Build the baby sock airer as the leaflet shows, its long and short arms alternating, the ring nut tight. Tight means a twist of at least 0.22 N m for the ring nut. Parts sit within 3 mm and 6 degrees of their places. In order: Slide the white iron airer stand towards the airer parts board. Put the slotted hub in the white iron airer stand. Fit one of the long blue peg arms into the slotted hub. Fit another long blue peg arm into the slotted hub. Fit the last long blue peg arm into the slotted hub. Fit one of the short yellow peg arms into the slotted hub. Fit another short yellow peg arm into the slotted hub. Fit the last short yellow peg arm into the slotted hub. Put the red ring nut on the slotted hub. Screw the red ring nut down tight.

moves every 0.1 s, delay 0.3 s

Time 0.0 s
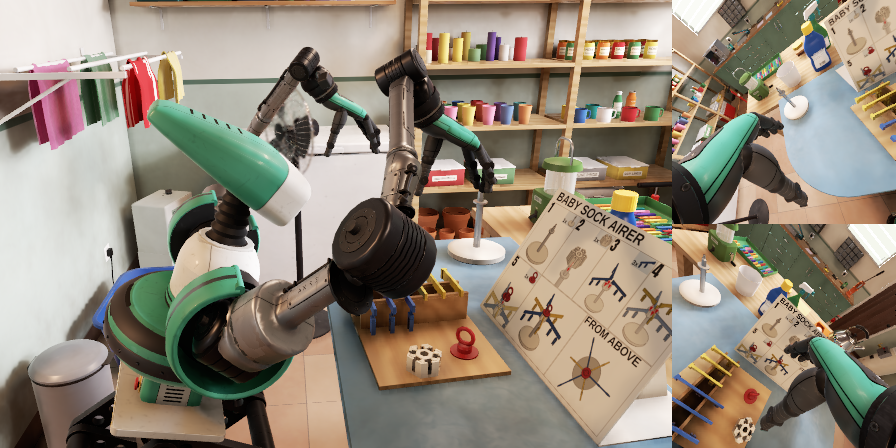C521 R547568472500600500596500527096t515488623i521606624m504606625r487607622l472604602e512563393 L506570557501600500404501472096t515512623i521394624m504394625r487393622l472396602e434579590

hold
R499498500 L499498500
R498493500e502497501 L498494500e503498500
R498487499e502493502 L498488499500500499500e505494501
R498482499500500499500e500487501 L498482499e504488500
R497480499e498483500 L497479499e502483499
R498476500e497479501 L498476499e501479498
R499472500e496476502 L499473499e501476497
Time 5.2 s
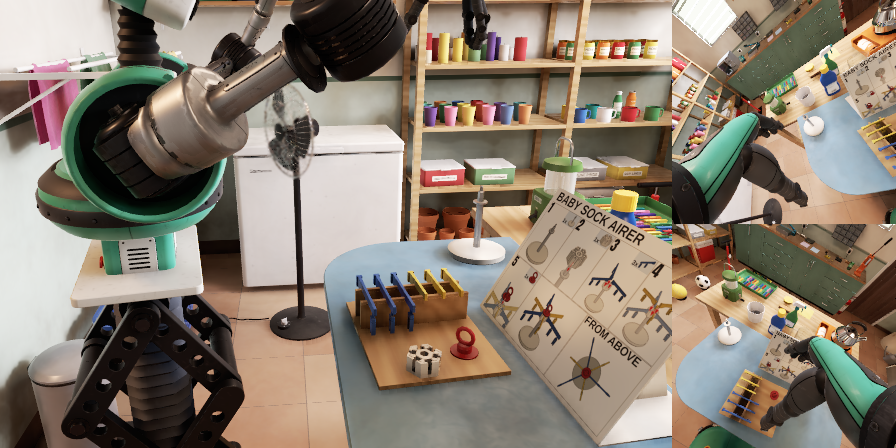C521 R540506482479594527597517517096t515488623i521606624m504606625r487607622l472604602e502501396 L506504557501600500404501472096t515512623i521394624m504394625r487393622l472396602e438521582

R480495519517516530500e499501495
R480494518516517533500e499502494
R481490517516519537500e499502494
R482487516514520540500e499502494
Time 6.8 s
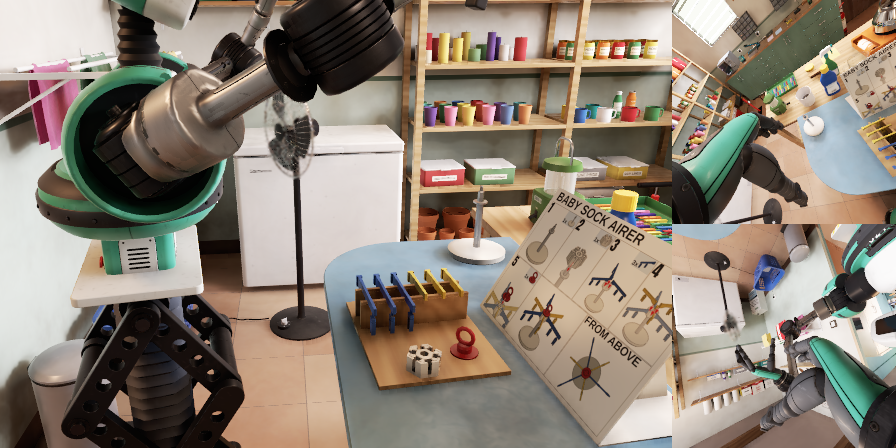C521 R523483506509479597420557520096t515488623i521606624m504606625r487607622l472604602e500504386 L506504557501600500404501472096t515512623i521394624m504394625r487393622l472396602e438521582

R531486497503507578500e499503494
R537489502505511575500e500502497
R536493508504516560500e500499501
R530499513501520539500
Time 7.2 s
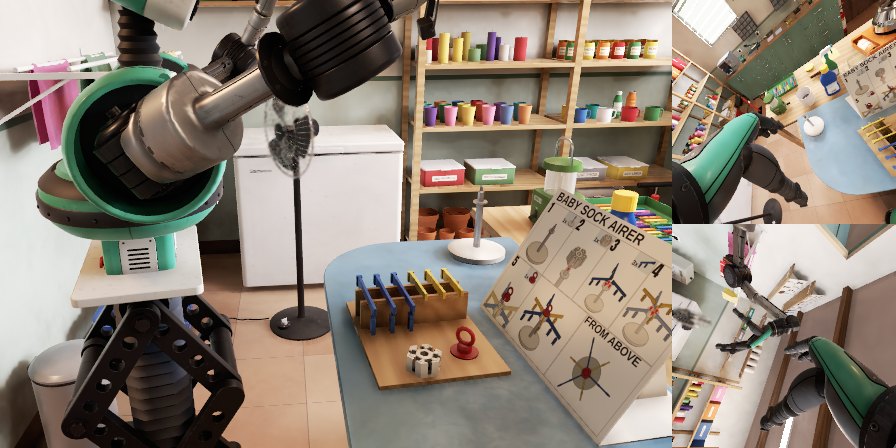C521 R532477504532505594413462532096t515488623i521606624m504606625r487607622l472604602e499505383 L506504557501600500404501472096t515512623i521394624m504394625r487393622l472396602e438521582

R522503515496522520500
R516505514491524508500
R511504510488524500500e502495512
R508504505486524497500e503496512
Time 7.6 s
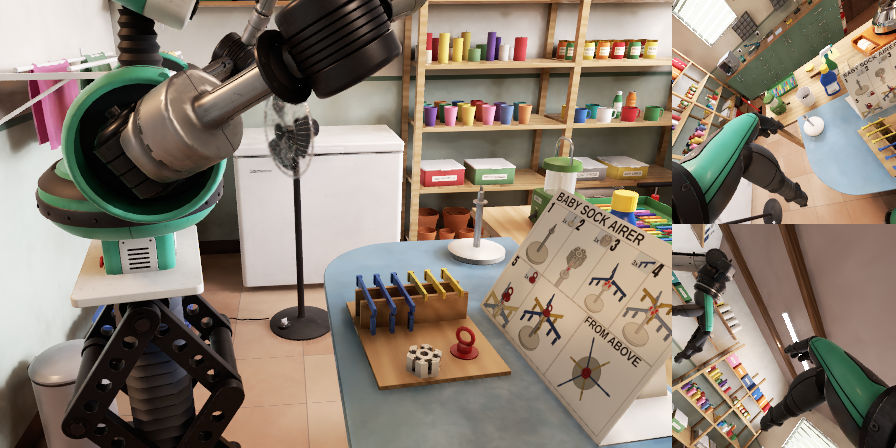C521 R546475507536530589479410539096t515488623i521606624m504606625r487607622l472604602e499504383 L506504557501600500404501472096t515512623i521394624m504394625r487393622l472396602e438521582

R507505500485523497500e503496513
R507504495485522499500e502496512
R507507489487521503500e501496512
R507508484489520508500e501496510
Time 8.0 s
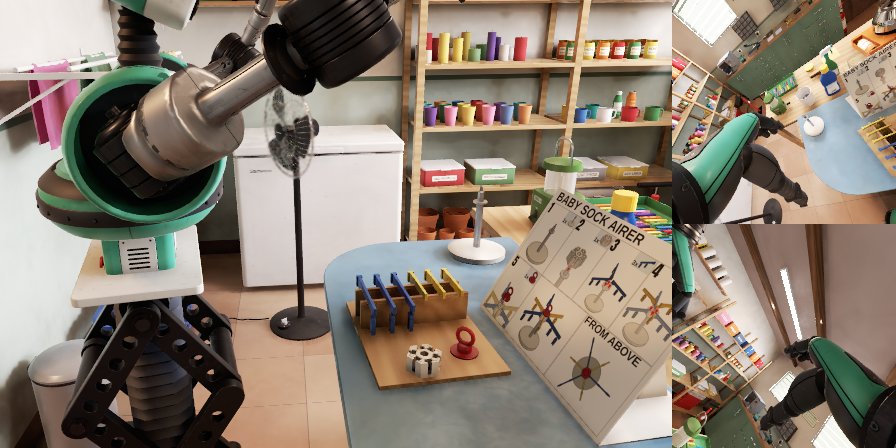C521 R553478510559544568500416554096t515488623i521606624m504606625r488607622l472604602e500502387 L506504557501600500404501472096t515512623i521394624m504394625r487393622l472396602e438521582

R507510480491520512500e501497509
R507512477493519516500e501497509
R505515474495518519500e501499508
R504516473496517521500e501500506
